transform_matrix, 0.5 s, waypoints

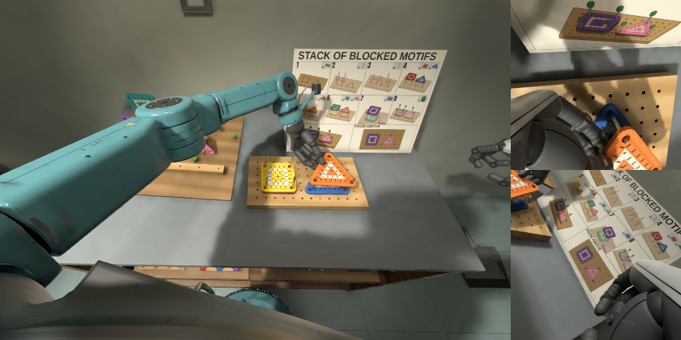R 556 -452 121, 8 9 -99, 71 69 12, 9, tips 18 30 107, 18 64 107, 7 43 74. L 521 -76 87, -56 -79 -25, -16 -19 97, 0, tips 15 -40 124, 24 -54 125, 6 -54 125. Base. Head 14 55. Camera 158 17 521, 56 14 -82, 24 -97 0
right matrix: -0.698 0.711 0.084 0.556 0.716 0.692 0.090 -0.452 0.006 0.123 -0.992 0.121; gripper: 0.009; thumb: 0.018 0.030 0.107; index: 0.018 0.064 0.107; middle: 0.007 0.043 0.074
left matrix: 0.813 -0.160 -0.560 0.521 -0.583 -0.194 -0.789 -0.076 0.017 0.968 -0.251 0.087; gripper: 0.000; thumb: 0.015 -0.040 0.124; index: 0.024 -0.054 0.125; middle: 0.006 -0.054 0.125
base: 0.000 0.000 0.000
head: 0.244 0.960

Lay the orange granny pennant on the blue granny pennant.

right thumb: 0.018 0.029 0.107; middle: 0.007 0.044 0.073
left matrix: 0.806 -0.173 -0.566 0.522 -0.592 -0.231 -0.772 -0.077 0.003 0.958 -0.288 0.074; thumb: 0.016 -0.058 0.117; index: 0.022 -0.044 0.121; middle: 0.005 -0.045 0.121
head: 0.243 0.960
